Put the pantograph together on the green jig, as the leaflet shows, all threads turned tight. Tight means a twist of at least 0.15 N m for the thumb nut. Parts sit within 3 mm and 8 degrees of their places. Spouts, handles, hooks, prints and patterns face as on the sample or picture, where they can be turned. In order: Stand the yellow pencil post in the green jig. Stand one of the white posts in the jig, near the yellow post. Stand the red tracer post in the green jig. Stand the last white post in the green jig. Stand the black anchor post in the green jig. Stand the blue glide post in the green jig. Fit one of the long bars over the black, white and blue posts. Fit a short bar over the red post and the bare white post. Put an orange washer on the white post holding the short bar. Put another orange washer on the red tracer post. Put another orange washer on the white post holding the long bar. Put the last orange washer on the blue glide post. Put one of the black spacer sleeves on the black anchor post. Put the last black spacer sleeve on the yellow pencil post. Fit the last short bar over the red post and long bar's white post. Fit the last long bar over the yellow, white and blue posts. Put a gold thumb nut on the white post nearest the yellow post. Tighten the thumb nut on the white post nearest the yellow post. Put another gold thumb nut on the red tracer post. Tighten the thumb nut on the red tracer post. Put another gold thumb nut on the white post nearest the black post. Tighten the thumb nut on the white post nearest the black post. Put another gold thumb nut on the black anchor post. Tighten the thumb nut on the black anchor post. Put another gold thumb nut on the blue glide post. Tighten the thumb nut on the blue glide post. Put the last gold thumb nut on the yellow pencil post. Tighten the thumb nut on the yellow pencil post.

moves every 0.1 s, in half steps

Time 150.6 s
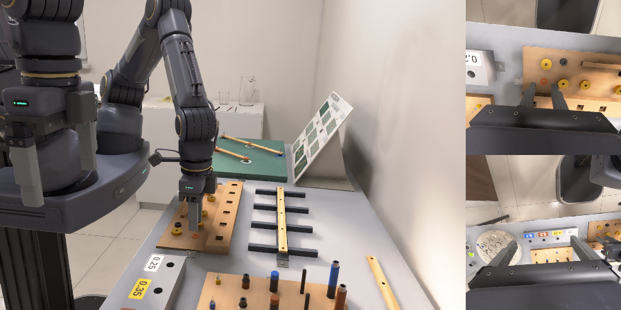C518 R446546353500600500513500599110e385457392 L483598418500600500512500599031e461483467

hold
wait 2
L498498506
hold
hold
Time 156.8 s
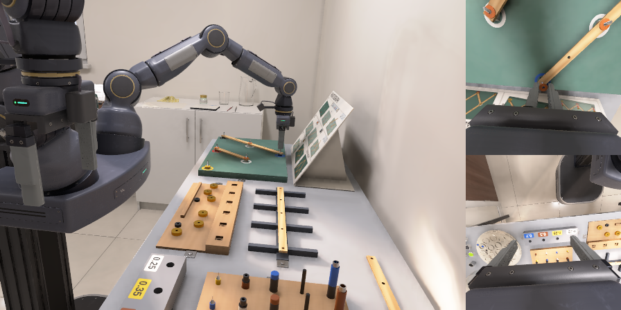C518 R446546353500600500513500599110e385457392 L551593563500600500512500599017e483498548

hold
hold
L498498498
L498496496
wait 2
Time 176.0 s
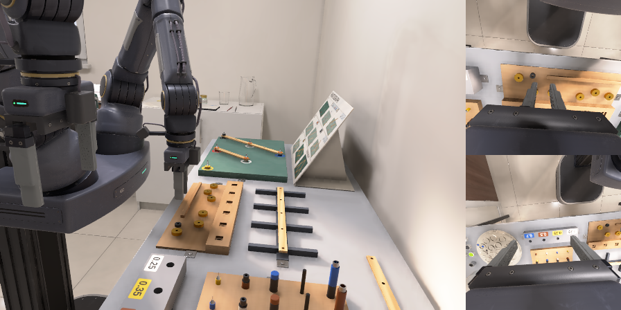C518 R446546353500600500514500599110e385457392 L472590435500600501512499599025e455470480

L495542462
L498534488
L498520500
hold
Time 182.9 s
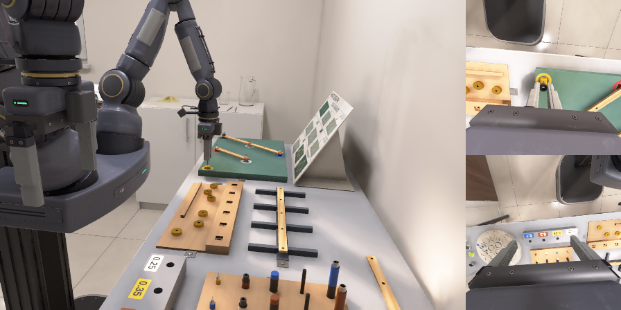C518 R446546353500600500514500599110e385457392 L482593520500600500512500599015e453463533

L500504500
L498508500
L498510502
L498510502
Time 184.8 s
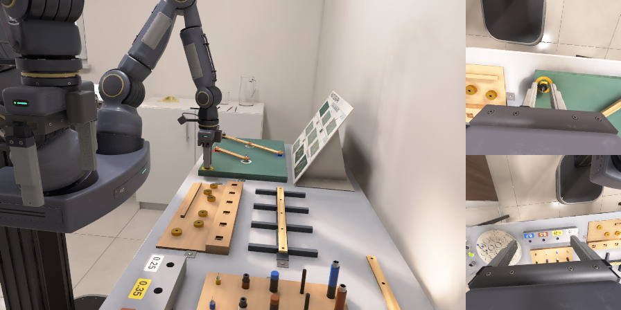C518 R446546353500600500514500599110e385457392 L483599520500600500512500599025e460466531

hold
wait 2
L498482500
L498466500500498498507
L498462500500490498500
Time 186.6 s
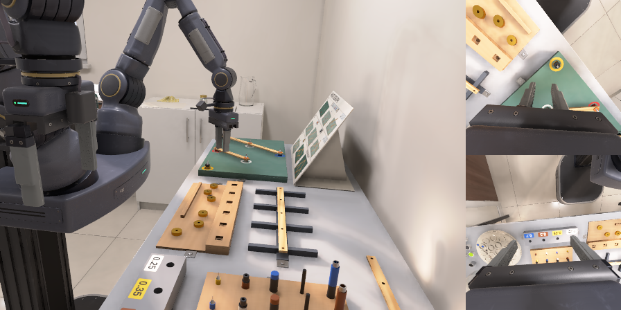C518 R446546353500600500513500599110e385457392 L495584518500600500443500582032e451461530

L522498499500464500500
L516498498500466500500
L514500498500466500500
L512500500500466498500
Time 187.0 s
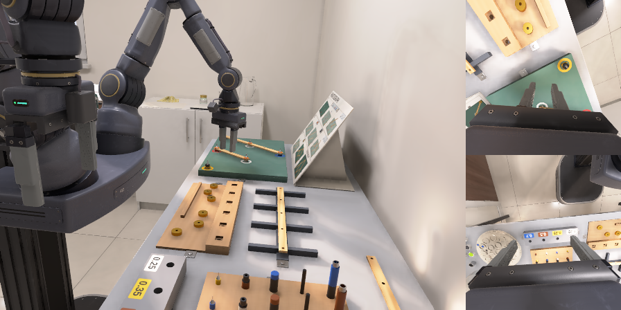C518 R446546353500600500514500599110e385457392 L500584518500600500421500561032e454462527

L510500500500468498500
L506498500500470500500
L502498500500472500500
L500498500500484500500
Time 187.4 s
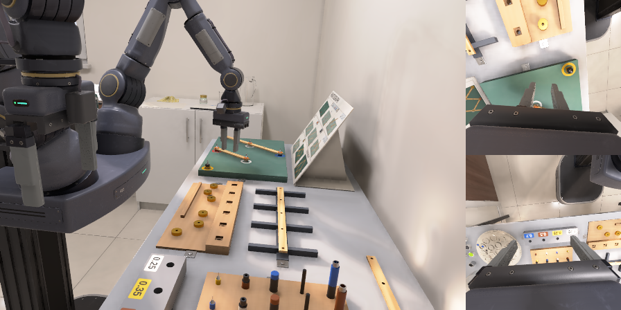C518 R446546353500600500513500599110e385457392 L501584518500600500410500543032e455462525

hold
hold
hold
B502497500
B507489500
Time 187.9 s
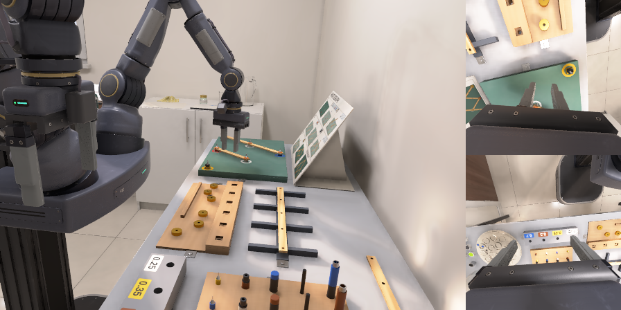C518 R446546353500600500513500599110e385457391 L501584518500600500409500542032e455462524

B513478500
B520467500
B526458500
B530451500
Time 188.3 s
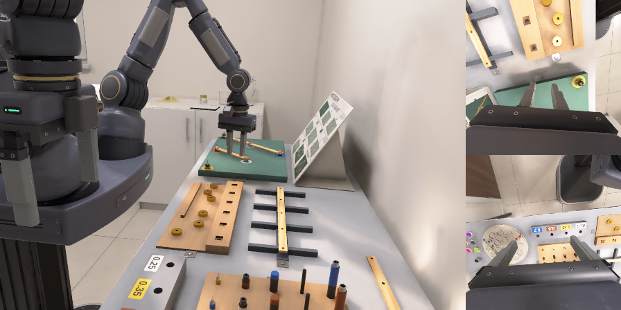C518 R451546342500600500513500599110e392457377 L506584506500600500409500542032e461462510

B532448500
B532448500
B531451500
B528455501
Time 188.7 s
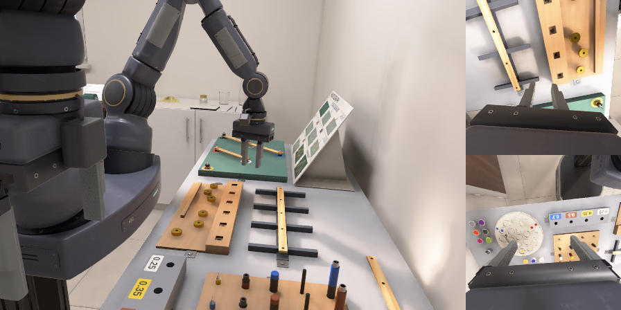C518 R462546317500600500513500599110e402457353 L517584482500600500409500542032e472462486

L498500504 B523462501
B516474500
B509485499
hold
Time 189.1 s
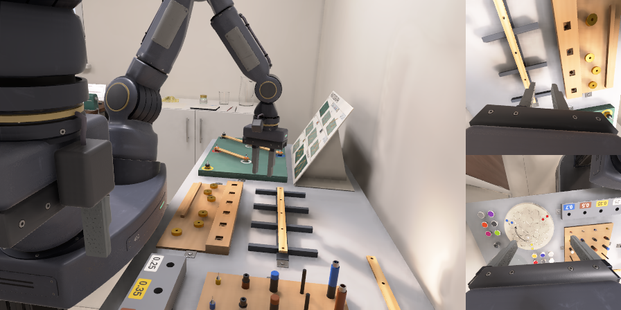C518 R469546300500600500513500599110e408457340 L524584465500600500409500542032e478462473

hold
hold
hold
hold
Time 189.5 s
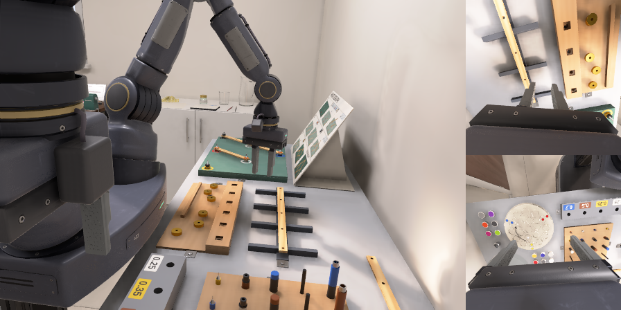C518 R469546301500600500513500599110e408457340 L524584466500600500409500542032e478462472

hold
hold
L506500488500496500500
L519500473500494500500
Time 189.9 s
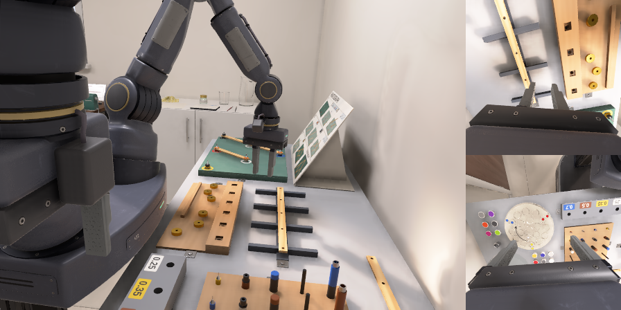C518 R469546301500600500513500599110e408457339 L525584465500600500409500541032e478463472

L533502451500492500500
L546502435500492500500
L552502424500492500500
L556502420500492498500
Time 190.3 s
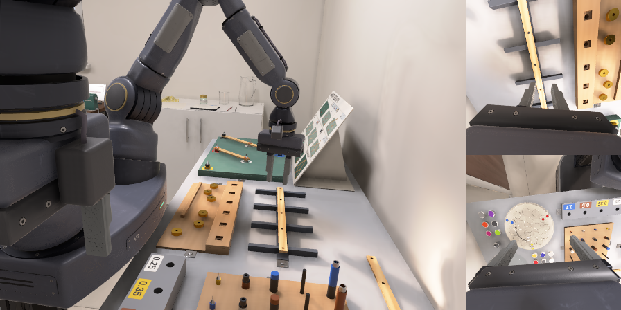C518 R469546301500600500513500599110e408457339 L534585452499600500407499536032e485466463

L559504414500490498500
L557504416498490500500
L559504418498492500500
L559504418500492498500
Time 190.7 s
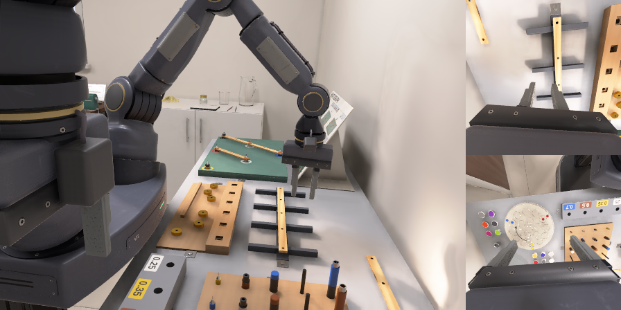C518 R469546301500600500513500599110e408457340 L548586433499600500404499529032e493473450

L559502416500490498500
L559502416500490500500
L559504416498490500500
L557504416498492498500
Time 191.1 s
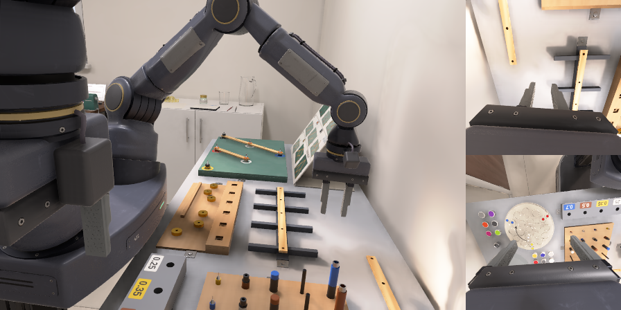C518 R469546301500600500513500599110e408457340 L561587414499600500402499522032e500484437

L555502416500492498500
L551502413500490498500
L543502409498490498500
L535506409498492498500
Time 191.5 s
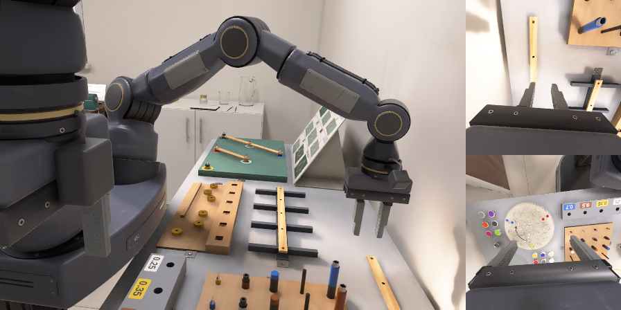C518 R469546301500600500513500599110e408457340 L572588394500600500401500515032e506500426

L522530429498492498500
L511552454498492500500
L507552478498494500500
L502536494498496498500
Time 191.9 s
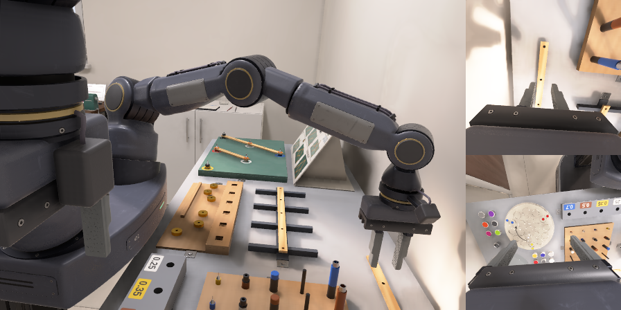C518 R469546301500600500513500599110e408457340 L575597383499600500400499510032e509517420

L500514500
L498504502
hold
hold
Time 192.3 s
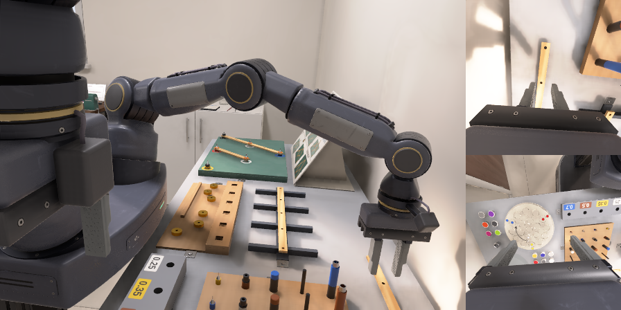C518 R469546301500600500513500599110e408457340 L575599383500600499400500509032e509518419

hold
hold
hold
L498496504
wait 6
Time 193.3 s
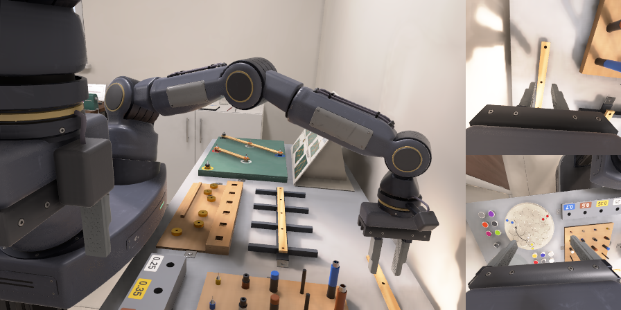C518 R469546301500600500513500599110e408457340 L575599383500600499400500509032e509517420

L502508504502502500500
L506520504502504500500
L504530504500504500500
L502530504500504500500
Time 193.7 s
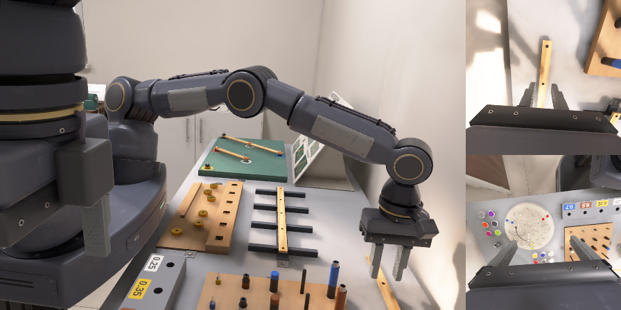C518 R469546301500600500513500599110e408457340 L576602383500600500401500511032e510522419

L500524502
L498516502
L498506502
hold
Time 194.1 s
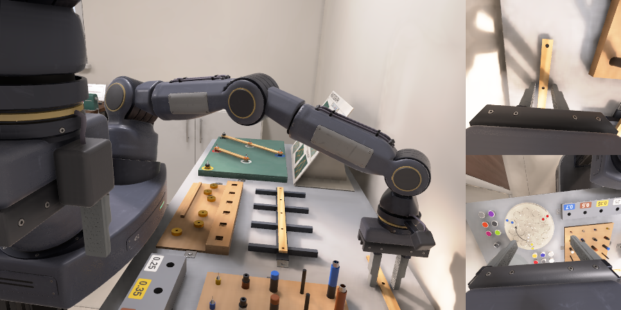C518 R469546301500600500513500599110e408457340 L576607383500600501401500512032e511525419

L500498502498500500468
hold
L498498502500500500500
hold
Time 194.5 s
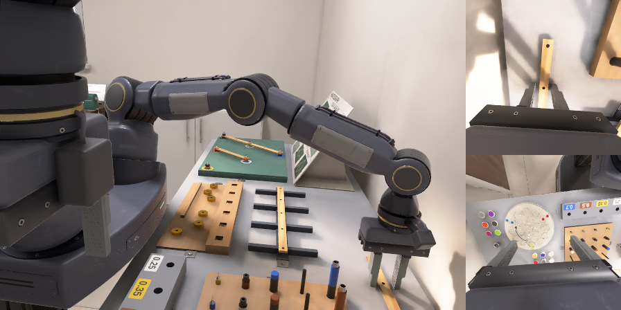C518 R469546301500600500513500599110e408457340 L577607383500600500401500512032e511525419

L498498502
hold
hold
hold
L498482502
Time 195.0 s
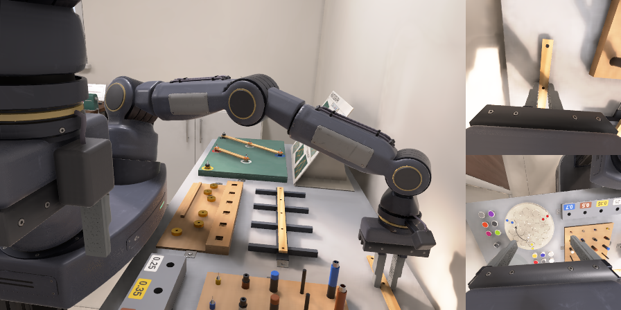C518 R469546301500600500513500599110e408457340 L577607383500600500401500512018e511525419

L498462502
L498442502
L496430504
L496422510
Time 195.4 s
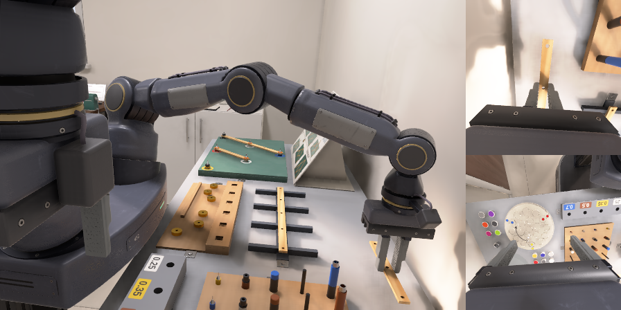C518 R469546301500600500513500599110e408457340 L577598383500600500401500512018e510518420

L493426522
L486444554
L473470585
L461488599500504500500
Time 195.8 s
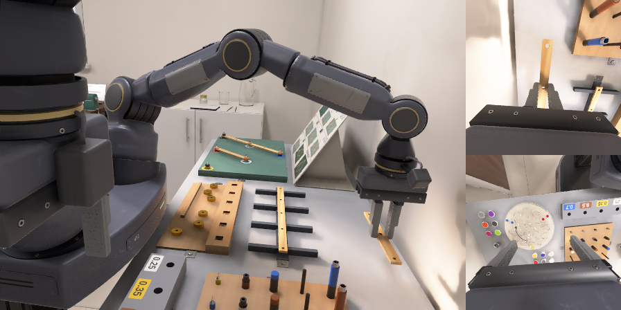C518 R469546301500600500513500599110e408457340 L575585391500600500401500512018e506501426

L449494603500508500500
L441498598500512502500
L435500598502516502500
L435500596502520500500
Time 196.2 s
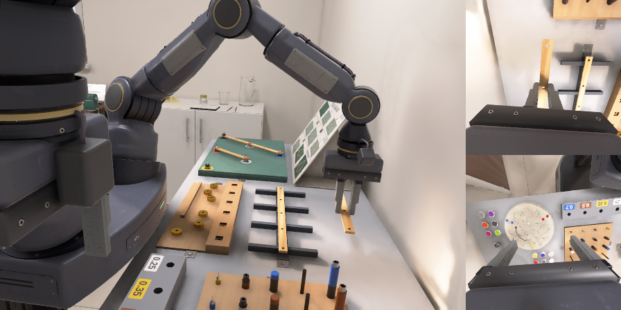C518 R469546301500600500513500599110e408457340 L562584415500600500402500521018e500483439

L435500592500522500500
L435500594500522502500
L435498592500522502500
L435498594502522500500
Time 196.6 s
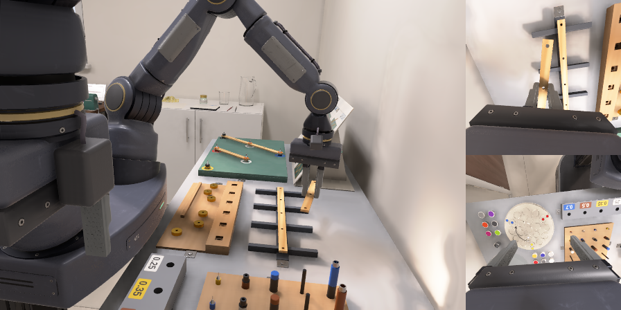C518 R469546301500600500513500599110e408457340 L550584433500600500406500535018e493472452

L435500592502522500500
L435500592500522502500
L435498594500522502500
L439498590500522500500
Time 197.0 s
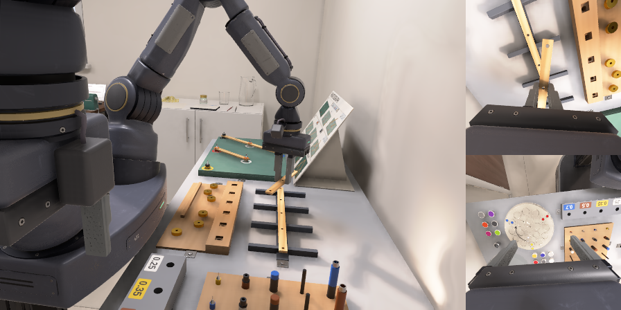C518 R469546301500600500513500599110e408457339 L534584455500600500415500552018e484466466

L444498582500522500500
L456498563502520500500
L471500541502516500500
L483500522500510502500
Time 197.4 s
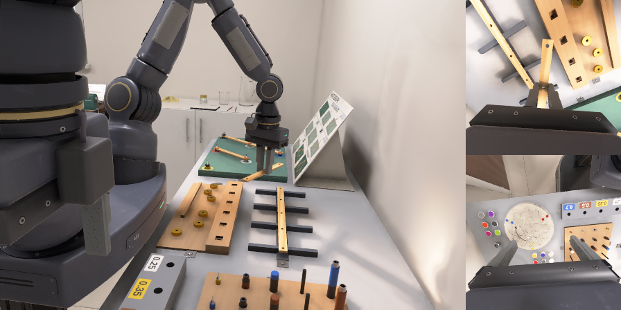C518 R469546301500600500513500599110e408457339 L525584469500600500424500565018e478463476

L494498506500504502500
hold
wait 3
L498500500
hold
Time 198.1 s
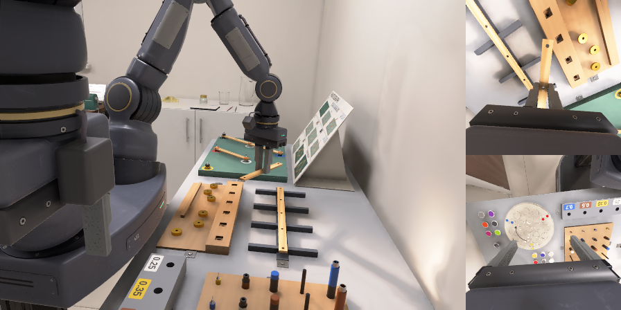C518 R469546301500600500513500599110e408457339 L524584470499600500425499566018e478463476

hold
hold
B497505500
B491515500
B483527499
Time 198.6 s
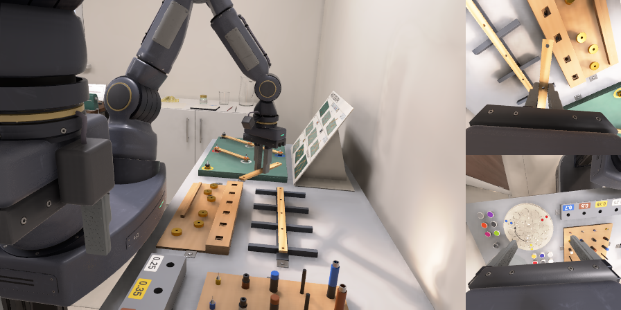C518 R468547303500600500513500599110e407457342 L523584472499600501425499566018e476463479

B477538499
B473545499
L500500500 B470549499
B469551499
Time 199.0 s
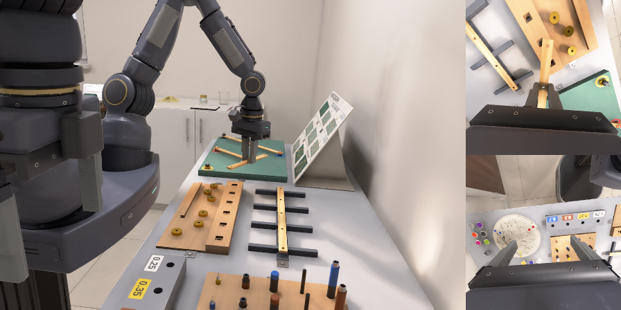C518 R460546321500600500514500599110e398457363 L516584490500600500425500566018e468463499

B468552499
B471548499
B474542500
B479534500
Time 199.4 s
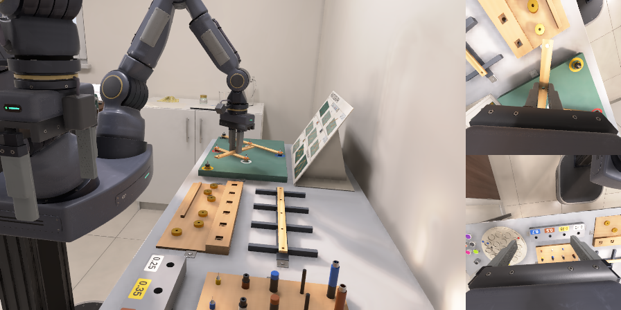C518 R449546347500600500514500599110e388457385 L505584515500600500425500566018e458463521

B485524500
B493512499
hold
hold
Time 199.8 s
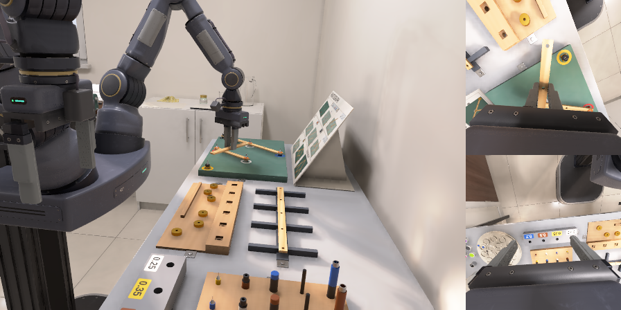C518 R445546353500600500514500599110e385457392 L502584522500600500425500567018e455463528

hold
hold
L498498504
L500500516
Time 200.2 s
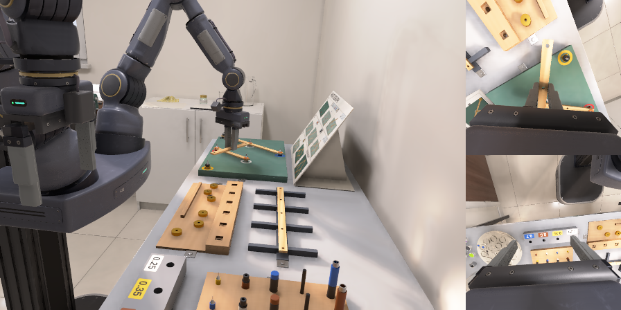C518 R446546353500600500514500599110e385457392 L502584521499600500425499567018e455463528

L499502534
L501502560500504500500
L504502582500510500500
L506504596500514500500
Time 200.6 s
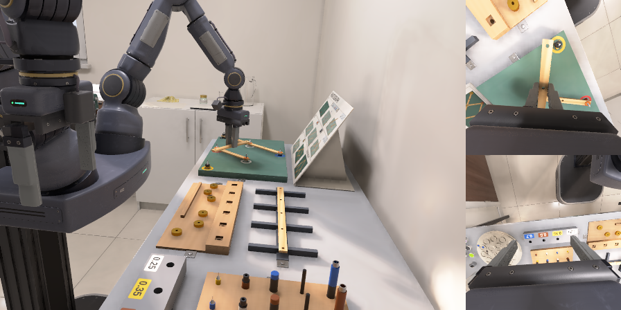C518 R446546353500600500514500599110e385457392 L503585531499600500427499568018e455464533

L506506604500516498500
L504506602500516498500
L504506606500516500500
L506506606500516500500
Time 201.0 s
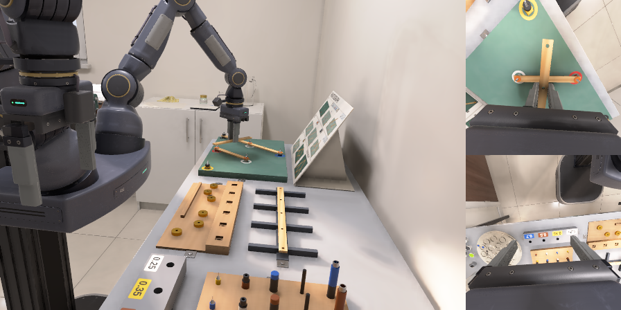C518 R446546353500600500514500599110e385457392 L504586556500600500436500577018e456468543

L506508604500516498500
L504514594500516498500
L502520580502514500500
L501526552502508500500
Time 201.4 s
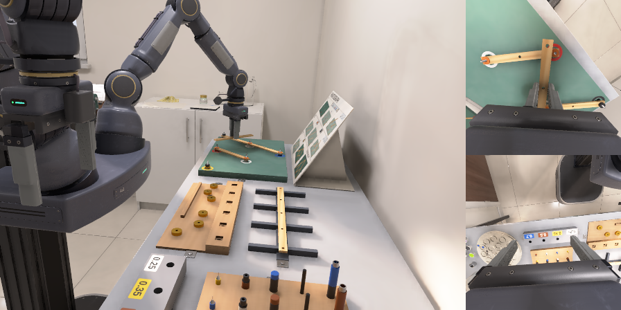C518 R446546353500600500514500599110e385457392 L505590577500600499446500584018e459474551

L501526522
L500516506
hold
hold
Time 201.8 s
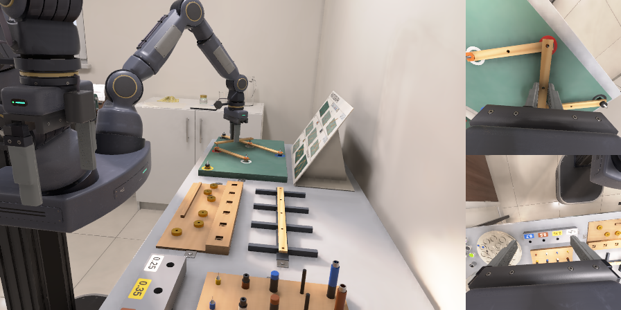C518 R446546353500600500514500599110e385457392 L506594580500600500447500585018e461476553

L498498498500502500500
hold
L498498500
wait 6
L498498498
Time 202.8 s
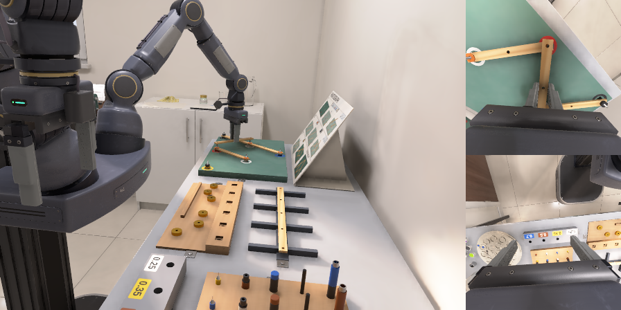C518 R446546353500600500514500599110e385457392 L506593580500600500448500585018e461476553

hold
hold
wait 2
L496500502
L496502504
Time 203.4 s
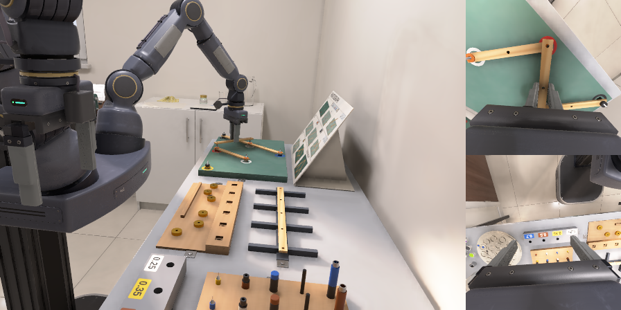C518 R446546353500600500514500599110e385457392 L506594580500600500448500585018e461476553

L496506502
L498508500
L498508500
L498506500
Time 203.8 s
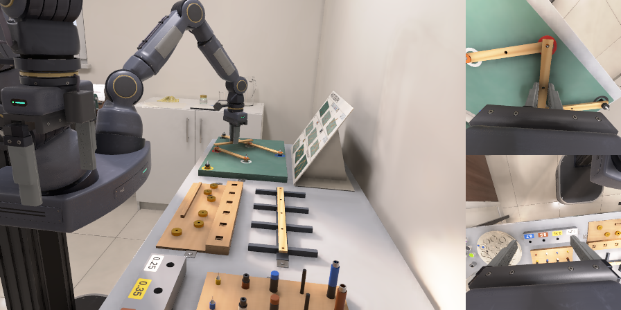C518 R446546353500600500514500599110e385457392 L506596580500600500448500585018e462477554

L498506500
L498508500
L498508500
L498506500
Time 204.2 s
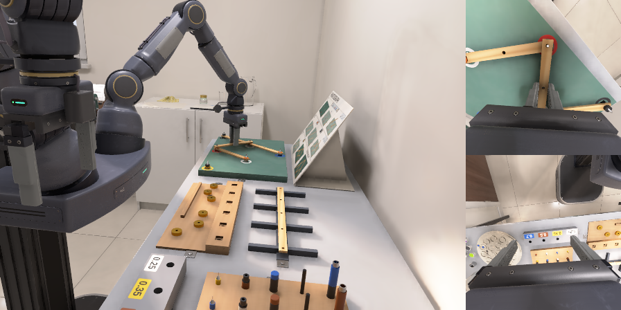C518 R446546353500600500514500599110e385457392 L506597580500600500448500585018e463478554

hold
hold
hold
L498498500500500500510
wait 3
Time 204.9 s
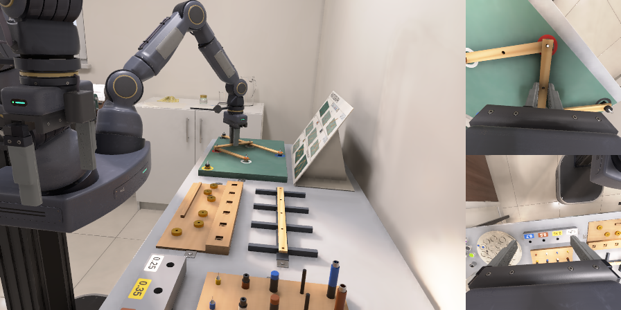C518 R446546353500600500514500599110e385457392 L506598580500600500448500585019e463479554

hold
hold
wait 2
L498482500
L500464494500498500505
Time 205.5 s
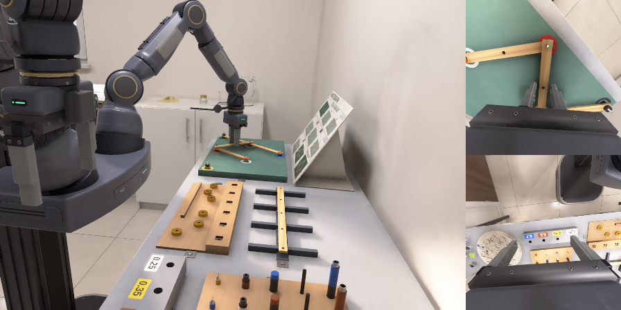C518 R446546353500600500514500599110e385457392 L505597580500600500448500585028e462478554

L505454468500492498500
L511454436500488500500
L518468412500484500500
L522486398500482500500
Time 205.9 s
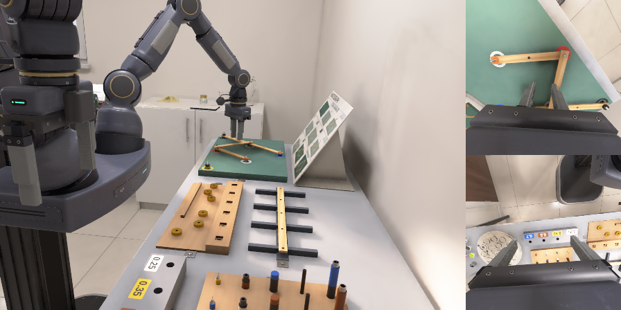C518 R446546353500600500514500599110e385457392 L508588568500600500441500580033e459472547

L522496394500482500500
L522500392500482500500
L523498390500482500500
L523498390498480500500
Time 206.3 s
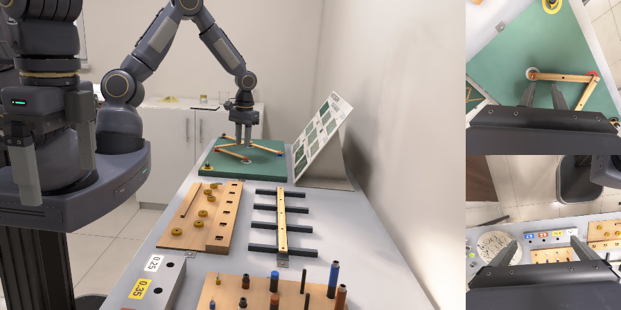C518 R446546353500600500514500599110e385457392 L513588548500600500431500573033e463470536

L522498392498480500500
L520500394500480500500
L522498392500480500500
L522498394498480498500
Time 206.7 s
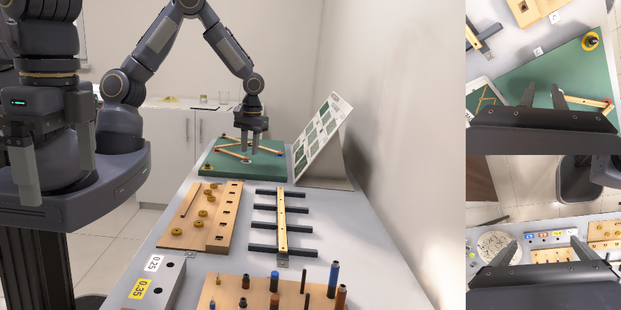C518 R446546353500600500514500599110e385457392 L518588524500600500421500562033e467470523

L523498390498478498500
L522498394500478500500
L522498394500480500500
L522500392498480500500
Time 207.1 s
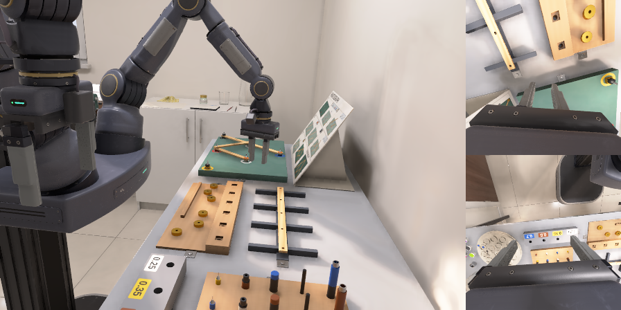C518 R446546353500600500514500599110e385457392 L524587497500600500411500546033e471472508

L522500396498480500500
L522498396500480500500
L522498396500482500500
L522498396498482498500
